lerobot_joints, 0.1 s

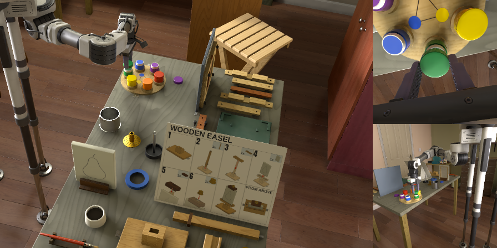R joints 56 100 -101 132 89 -75 100, 593 51 88, 1 0 -100, -42 -91 0, 43. Torso joints 629. Base. Camera 397 -1685 1452, 20 68 -71, 98 -20 8
{"j1.pos": 56.1, "j2.pos": 99.9, "j3.pos": -101.3, "j4.pos": 132.2, "j5.pos": 89.4, "j6.pos": -75.0, "j7.pos": 100.3, "grip.pos": 39, "t1.pos": 628.7, "forward.pos": 0.0, "left.pos": 0.0, "turn_left.pos": 0.0}

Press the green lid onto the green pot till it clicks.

{"j1.pos": 56.1, "j2.pos": 99.2, "j3.pos": -102.5, "j4.pos": 132.1, "j5.pos": 88.0, "j6.pos": -74.6, "j7.pos": 100.4, "grip.pos": 31, "t1.pos": 628.7, "forward.pos": 0.2, "left.pos": 0.0, "turn_left.pos": 0.0}
